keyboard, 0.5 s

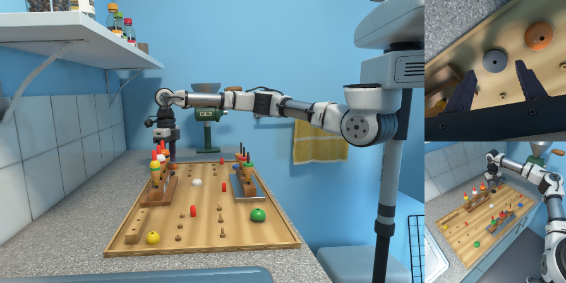R -165 241 932, 0 100 0, 32 0 95, 56. Base. Camera 299, -1 19 98, 100 3 0

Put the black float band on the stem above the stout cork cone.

> f33 s1
